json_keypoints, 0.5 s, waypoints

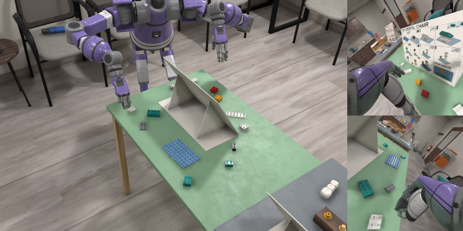R 613 -252 817, 0 0 -100, 99 15 0, 25, tips 16 25 124, 23 65 126, 7 65 125, -10 43 56. L 452 244 933, 0 0 -100, -100 0 0, 96, tips 15 12 123, 21 -106 124, 4 -106 125, -12 -107 122. Base. Camera 2004 -306 1913, -74 15 -65, 21 98 -1
{"right": {"points": [613.7, -251.8, 937.1, 591.0, -255.4, 817.1, 635.9, -248.8, 817.0], "thumb": [16.3, 24.6, 124.4], "index": [23.4, 64.9, 125.8], "middle": [7.1, 65.1, 125.1], "ring": [-10.1, 43.3, 56.0]}, "left": {"points": [451.5, 244.1, 1053.2, 393.7, 244.0, 933.1, 509.7, 244.1, 933.3], "thumb": [15.1, 12.0, 123.1], "index": [21.1, -105.7, 124.2], "middle": [4.0, -106.2, 125.3], "ring": [-12.5, -106.9, 121.5]}, "base": [0.0, 0.0, 0.000]}

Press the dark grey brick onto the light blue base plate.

{"right": {"points": [614.6, -252.5, 936.5, 599.3, -255.0, 816.6, 629.8, -250.5, 816.5], "thumb": [19.4, 59.6, 111.4], "index": [21.1, 46.5, 119.5], "middle": [5.4, 50.5, 118.2], "ring": [-10.1, 42.4, 55.9]}, "left": {"points": [452.3, 244.3, 1052.8, 394.3, 244.3, 932.8, 510.3, 244.4, 932.9]}, "base": [26.7, -33.0, 0.088]}
